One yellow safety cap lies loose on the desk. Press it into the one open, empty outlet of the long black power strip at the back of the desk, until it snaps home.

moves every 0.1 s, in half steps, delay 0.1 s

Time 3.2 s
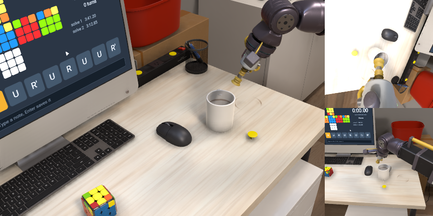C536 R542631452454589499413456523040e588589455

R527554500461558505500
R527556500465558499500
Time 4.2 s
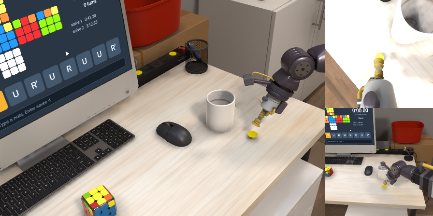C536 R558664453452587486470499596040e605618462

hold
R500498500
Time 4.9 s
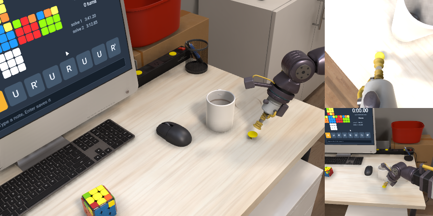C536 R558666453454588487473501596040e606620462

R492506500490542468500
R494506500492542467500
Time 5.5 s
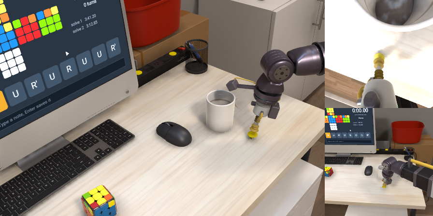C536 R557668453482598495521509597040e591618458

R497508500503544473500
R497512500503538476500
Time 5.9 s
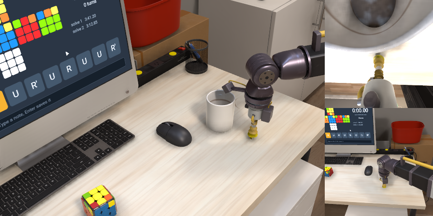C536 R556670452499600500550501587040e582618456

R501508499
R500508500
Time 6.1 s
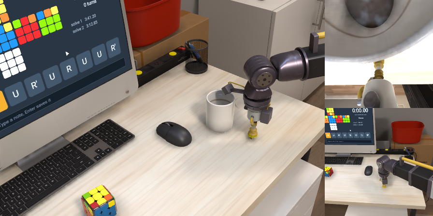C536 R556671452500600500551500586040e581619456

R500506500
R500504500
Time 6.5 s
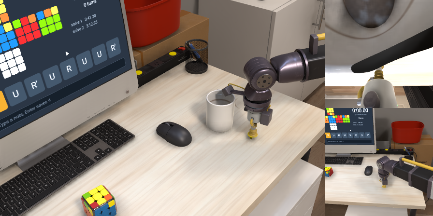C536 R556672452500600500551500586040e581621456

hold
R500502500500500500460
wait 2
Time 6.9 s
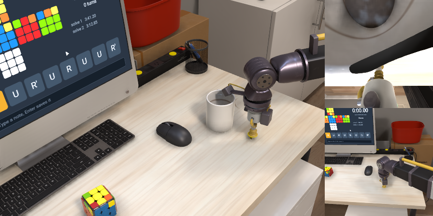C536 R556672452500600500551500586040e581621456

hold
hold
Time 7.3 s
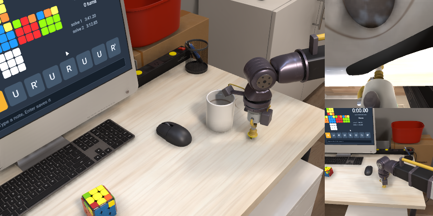C536 R556672452500600500551500586000e581621456

hold
R503470506501500501500
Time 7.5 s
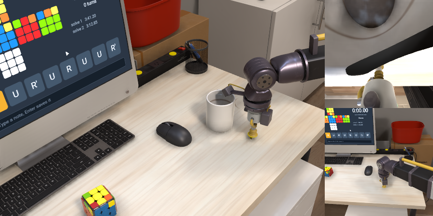C536 R556672452500600500551500586000e581621456

R505438514501500504500
R510412532499500514500
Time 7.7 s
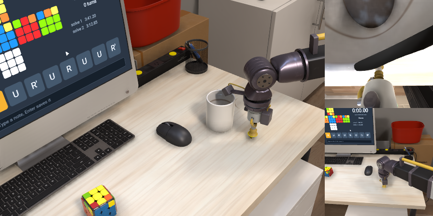C536 R556670453500600500551500586000e581619456

R510404550497500524500
R503408572500500533500
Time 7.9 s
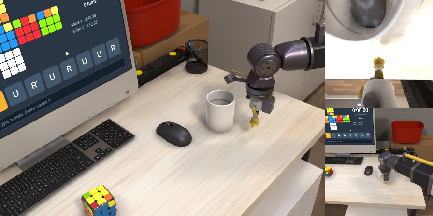C536 R557661456495600500551503586000e584611458

R491422586502500538500
R473440596505500541500
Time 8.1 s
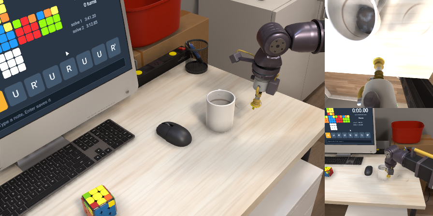C536 R558651463484599499550509586000e590603465

R459456601508502541500
R439474597509502535500
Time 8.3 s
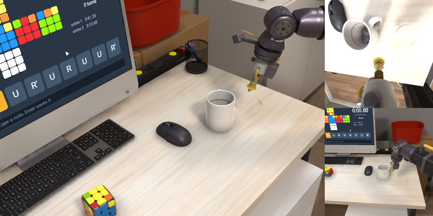C536 R555644473469595500548516586000e595599473

R427488592510502529500
R416498589510502518500
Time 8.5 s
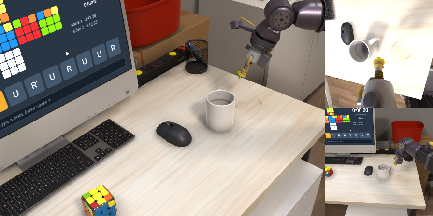C536 R549641484457590503546519586000e595598480

R415500585508502506500
R412500584507502502500
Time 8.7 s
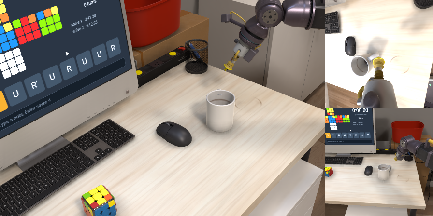C536 R540640493450587506546520587000e589600487

R415502585506502500500
R415502585503500492500
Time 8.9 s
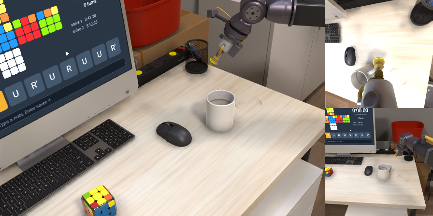C536 R531640502450586509546518587000e580600494

R413502586500500482500
R413502586497502473500
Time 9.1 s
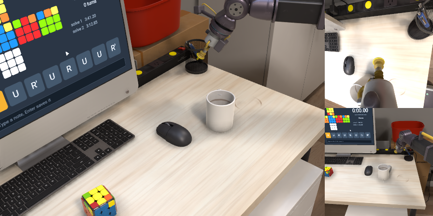C536 R522640511452587510546516587000e570600501

R415502585496502466500
R415506585495500461500
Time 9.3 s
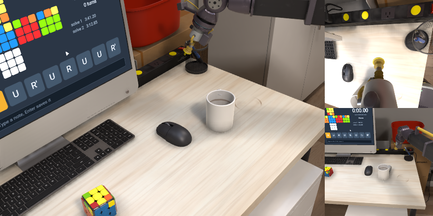C536 R512641520460591509548513587000e556598510

R415516582492500461500
R424538577491500463500
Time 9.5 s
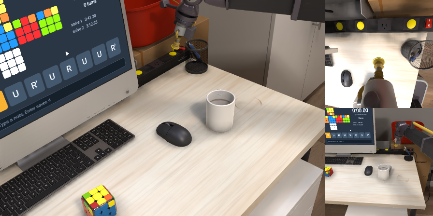C536 R503641529473596507550507586000e540596519

R432558569491500465500
R450560553491500475500
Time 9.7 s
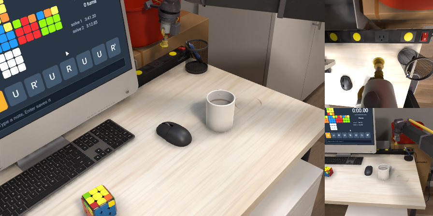C536 R495645537487599504550503586000e525598528

R468548536495500486500
R486526518
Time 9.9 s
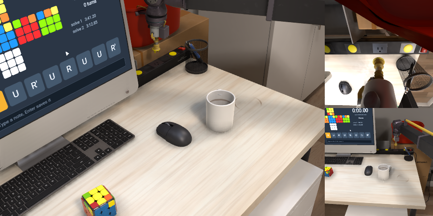C536 R488652544497600501551501586000e514603535

hold
R501500499500500500500
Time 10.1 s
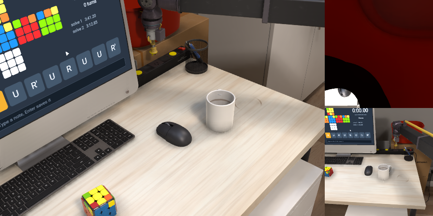C536 R487655546500600500551500586000e510606538

hold
hold
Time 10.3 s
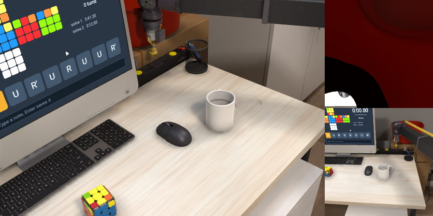C536 R487655546500600500551500586000e511607538

R500504497
R503508497
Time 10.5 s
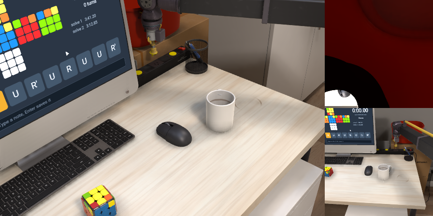C536 R487655546500600500551500586000e511607538

R504510496
R504508496
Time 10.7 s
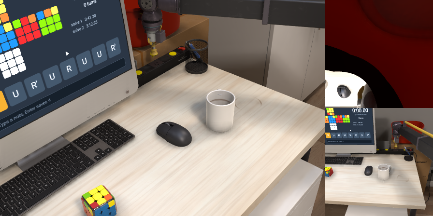C536 R487656545500600500551500586000e511607538

R504510496
R504510496500502500500
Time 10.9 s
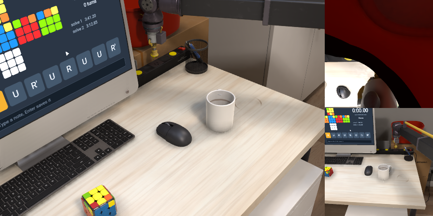C536 R488657545500600500551500586000e511608537

R504510496
R503510497
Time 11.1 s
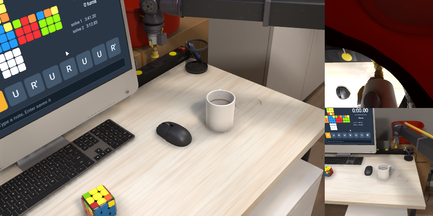C536 R488658544500600500551500586000e512609537

R501510499
R500512500
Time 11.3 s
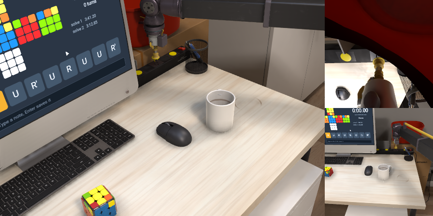C536 R488659544500600500552500586000e512610536

R500512500
R500512500
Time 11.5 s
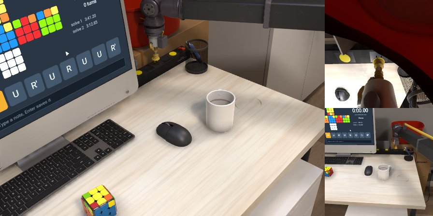C536 R488660544500600500552500586000e512611536

R500512500
R500512500
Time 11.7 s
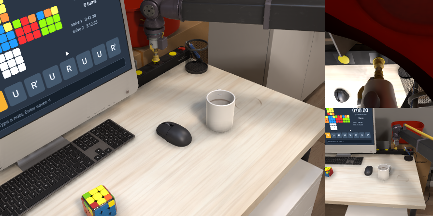C536 R488662544500600500551500586000e512612536

R500500500
hold
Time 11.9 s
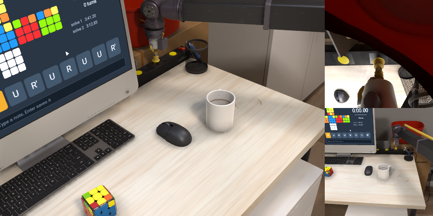C536 R488662544500600500551500586000e512613536

hold
hold
hold
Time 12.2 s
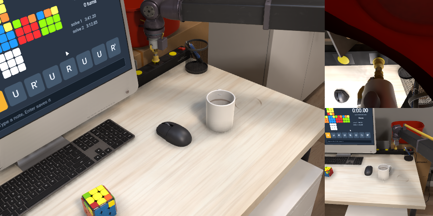C536 R488662544500600500551500586000e512613536

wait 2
R501498501
R503496500
hold
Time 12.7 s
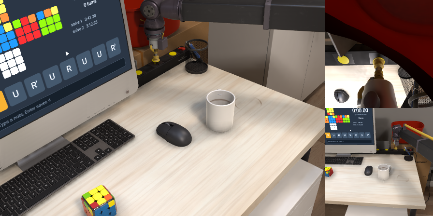C536 R489662544500600500551500586000e512613536

hold
R500504500
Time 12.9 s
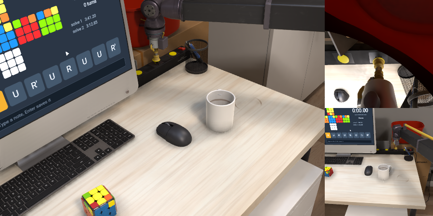C536 R489661544500600500551500586000e513612536

R500506500
R500510500
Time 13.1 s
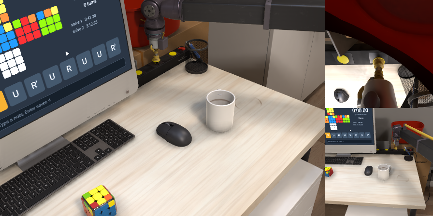C536 R489662544500600500551500586000e513613536

R500512500
R500500500
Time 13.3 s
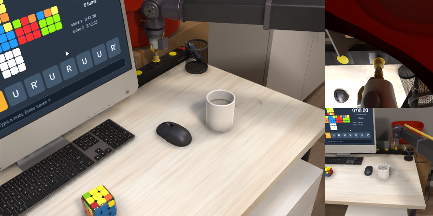C536 R489662544500600500551500586000e513613536

hold
hold
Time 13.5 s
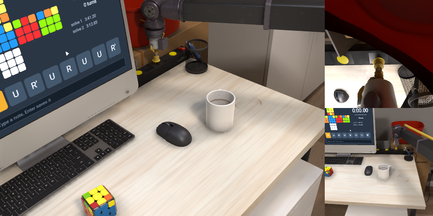C536 R489662544500600500551500586000e513613536

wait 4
R500504500
R500506500
R500508500
hold
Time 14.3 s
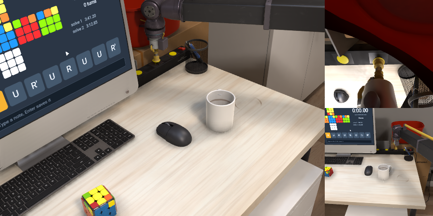C536 R489662544500600500551500586000e513613536

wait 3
R499508501
hold
R501508501
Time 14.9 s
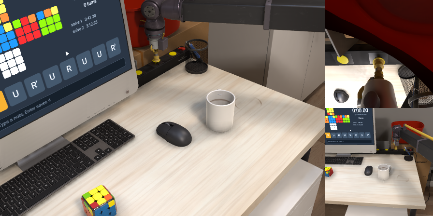C536 R489662544500600500551500586000e513613536

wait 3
R500506500
R500508500
hold
hold
R501506501
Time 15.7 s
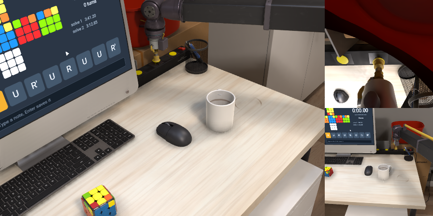C536 R489662544500600500551500586000e513613536

R503508500
hold
hold
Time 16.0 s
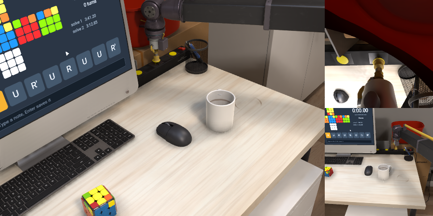C536 R489662544499600500551500586000e513613536

R503506497
hold
R501508499
R500508500
hold
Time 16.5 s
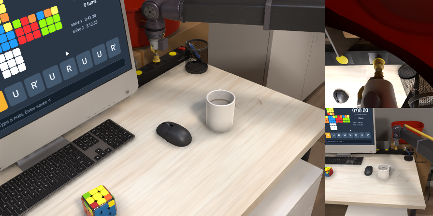C536 R489662544500600500551500586000e513613536

hold
R500506500
hold
R500508500
hold
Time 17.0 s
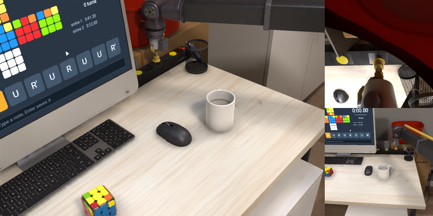C536 R489662544500600500551500586000e513613536

hold
R497508500
R496508498
hold
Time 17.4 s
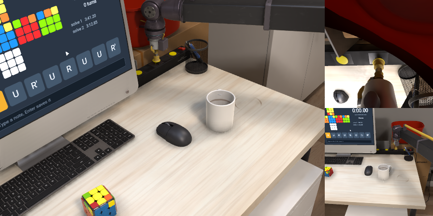C536 R489662544500600500551500586000e513613536

R494508500
R493508501
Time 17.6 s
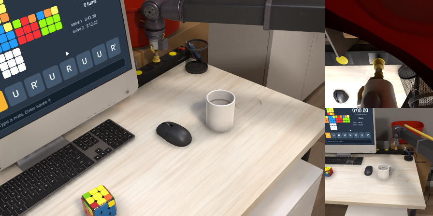C536 R489662544500600500552500586000e512613536

R493508504
hold
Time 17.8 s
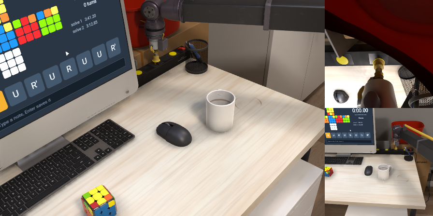C536 R489663544500600500551500586000e512614536

R497508500
R499508499
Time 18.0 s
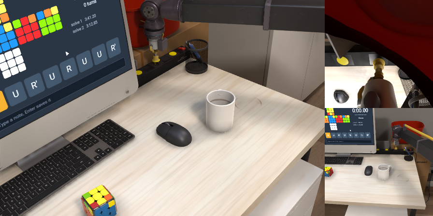C536 R488663544500600500551500586000e512614537

R500508497500498500500
hold
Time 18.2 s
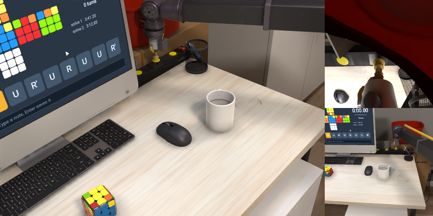C536 R488663544500600500551500586000e512614537

hold
R500506500
hold
R500508500
hold
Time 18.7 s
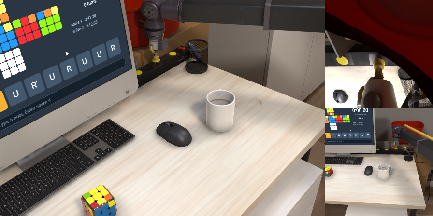C536 R488663544500600500551500586000e512614537

hold
R504508502
hold
R507508502
R508506500
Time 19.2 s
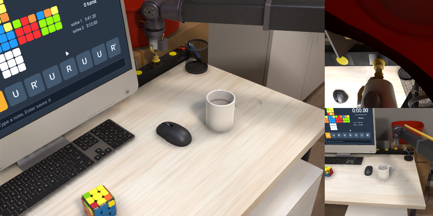C536 R488663544499600500551500586000e512614537

R508506500
R508508500
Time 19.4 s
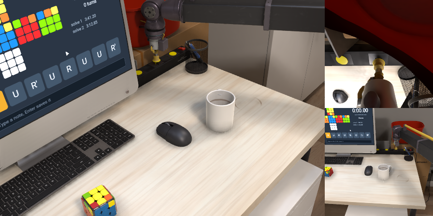C536 R489663544499600500551500586000e513614537

R508508500
R507506499
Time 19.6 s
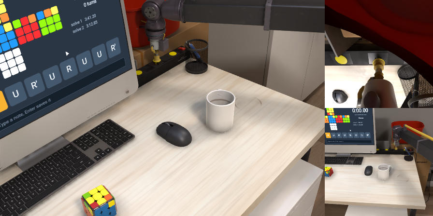C536 R489663544499600500551500586000e513614536

R504506499
R500506497
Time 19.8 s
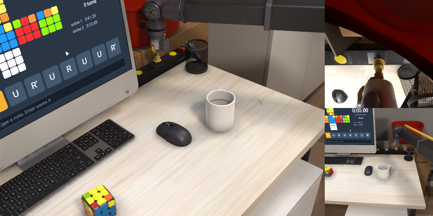C536 R490663544500600500551500586000e514614536

R497508497
hold
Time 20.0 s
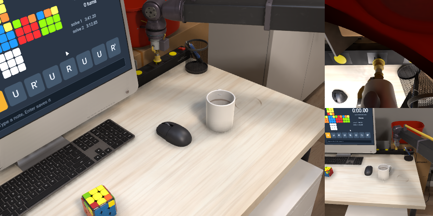C536 R490663544500600500551500586000e513614536

R500508500
hold
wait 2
